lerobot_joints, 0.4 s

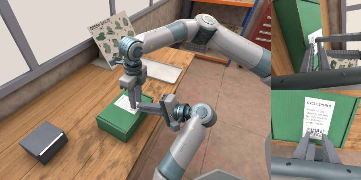R joints 110 11 -102 74 -66 90 -113, 656 -10 100, -7 1 -100, -12 -99 0, 34. L joints 56 12 -58 133 0 -111 146, 625 3 99, 91 -12 -39, 39 -5 92, 10. Torso joints 558. Base. Camera 451 428 606, 32 -68 -66, -91 -43 0
{"right_j1.pos": 109.8, "right_j2.pos": 10.9, "right_j3.pos": -101.9, "right_j4.pos": 73.6, "right_j5.pos": -65.8, "right_j6.pos": 89.7, "right_j7.pos": -112.6, "right_grip.pos": 26, "left_j1.pos": 55.9, "left_j2.pos": 11.7, "left_j3.pos": -58.2, "left_j4.pos": 132.7, "left_j5.pos": 0.0, "left_j6.pos": -111.1, "left_j7.pos": 145.8, "left_grip.pos": 8, "t1.pos": 557.8, "forward.pos": 0.0, "left.pos": 0.0, "turn_left.pos": 0.0}

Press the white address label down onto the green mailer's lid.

{"right_j1.pos": 114.1, "right_j2.pos": 16.6, "right_j3.pos": -101.1, "right_j4.pos": 72.9, "right_j5.pos": -65.7, "right_j6.pos": 94.0, "right_j7.pos": -118.1, "right_grip.pos": 35, "left_j1.pos": 68.0, "left_j2.pos": 17.6, "left_j3.pos": -49.2, "left_j4.pos": 129.3, "left_j5.pos": 29.1, "left_j6.pos": -117.0, "left_j7.pos": 149.6, "left_grip.pos": 17, "t1.pos": 558.1, "forward.pos": 0.1, "left.pos": 0.0, "turn_left.pos": 0.0}
